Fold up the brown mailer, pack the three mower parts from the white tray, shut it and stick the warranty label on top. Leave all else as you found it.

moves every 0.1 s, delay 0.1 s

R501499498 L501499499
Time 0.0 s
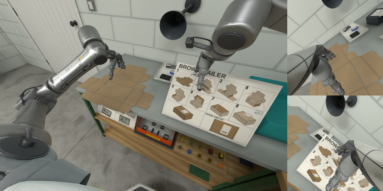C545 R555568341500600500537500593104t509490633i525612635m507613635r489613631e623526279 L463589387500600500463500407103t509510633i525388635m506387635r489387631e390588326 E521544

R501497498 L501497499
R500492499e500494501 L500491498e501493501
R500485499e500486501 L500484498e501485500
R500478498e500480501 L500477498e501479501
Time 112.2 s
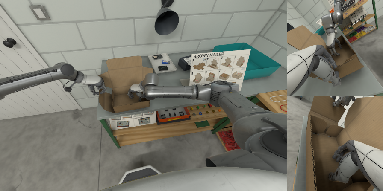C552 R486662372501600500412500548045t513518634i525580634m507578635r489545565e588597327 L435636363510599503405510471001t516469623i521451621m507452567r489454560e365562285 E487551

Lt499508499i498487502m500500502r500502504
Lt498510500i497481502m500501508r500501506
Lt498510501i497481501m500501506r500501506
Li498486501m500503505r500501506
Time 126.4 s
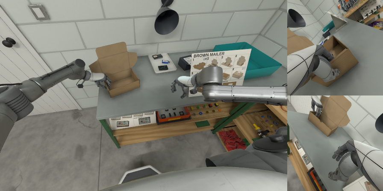C552 R552632357500600500443500582046t513520634i525581636m507582635r489544571e640563290 L432654392517598511409519464004t517458632i524438634m506439634r489453560e387577300 E487551

Rt500498500i500503500m500503500 Lt500488496i500507498m500506497
Rt499494500i500507500m500506500 Lt500499500i500500501m500501500
Rt499492500i500508500m500508500 L500498499t500501500i500499500m500499500
hold
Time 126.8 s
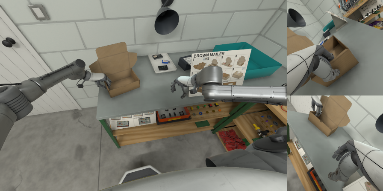C552 R552632357500600500443500582054t513516634i525586636m507586635r489544571e640563290 L432654392516598511409519464006t517460633i524437635m506438634r489453560e387577300 E487551

Lt500500499i500499499m500499499
Lt500500499
L499499498t499504500i499495500m500495500r500500501
Lt498511501i500491500m500490501r500502505
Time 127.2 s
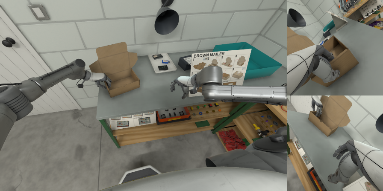C552 R552632357500600500443500582062t512512634i525590636m507590635r489544571e640563290 L432654392517598511409520464009t517461632i524435635m506436634r489453560e387577300 E487551

Lt498513502i501490501m501489501r500501506
Lm501493501r500501506
Lr500501505
Lr500500503
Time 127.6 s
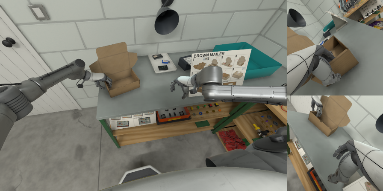C552 R552632357500600500443500582062t512512634i525590636m507590635r489544571e640563290 L432654393517598511409520464033t515474634i525424635m507425635r489455568e387577300 E487551

Lm500499500r500500503
Lr500501503
L500499498r500501503
Lr500501504
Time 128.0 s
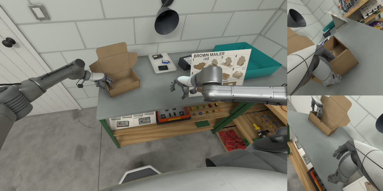C552 R552632357500600500443500582062t512512634i525590636m507590635r489544571e640563290 L432653392517598511409520464034t514475634i525424636m507424635r489456571e387577300 E487551

L500488498r500501503
L500467498
L498453493500500501500r500500499e481469495
L497453481499499502500e474462490
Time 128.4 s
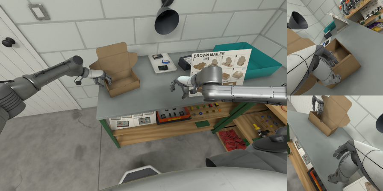C552 R552632357500600500443500582062t512512634i525590636m507590635r489544571e640563290 L432642391516598511409519463034t514475634i525424636m507424635r489457573e381569298 E487551

L495461469497497503500r500500498
L493471458495496504500r500500499
L492477452495496505500
Re499501502 L493479451495496506500e476461474
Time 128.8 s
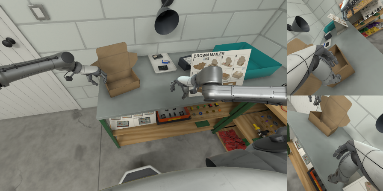C552 R552632357500600500443500582062t512512634i525590636m507590635r489544571e641563290 L429627373508599507410510457034t514475634i525424636m507424635r489457572e367552288 E487551

L493479451495495506500e481461476
L493479451494495506500e483464473
L494484462495497504500e489475480
L497492481e496491492
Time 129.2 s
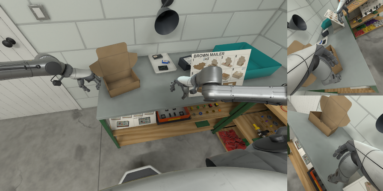C552 R552632357500600500443500582062t512512634i525590636m507590635r489544571e640563291 L426620356500600501413500451034t514475634i525424636m507424635r489457572e359536278 E487551

hold
hold
L500500500500500500500
L500499498
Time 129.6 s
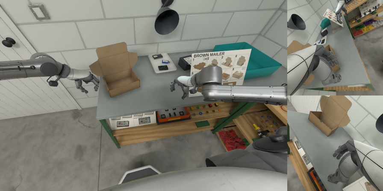C552 R552632357500600500443500582062t512512634i525590636m507590635r489544571e640563290 L426620355500600500413500451034t514475634i525424636m507424635r489457572e359536276 E487551

R500499498
hold
hold
R501499499 L500499498
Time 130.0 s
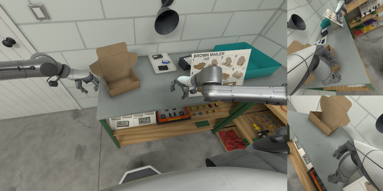C552 R552632357500600500443500582062t512512634i525590636m507590635r489544571e640563291 L426620355500600500413500451034t514475634i525424636m507424635r489457572e359536277 E487551

L500498498
hold
hold
hold
Re500507499
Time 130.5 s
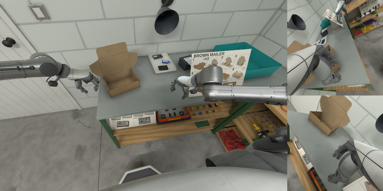C552 R552632357500600500443500582062t512512634i525590636m507590635r489544571e641562290 L426620355500600500413500451034t514475634i525424636m507424635r489457572e359536276 E487551

Re499521495
Re498534491
Re495543489
Re492548488
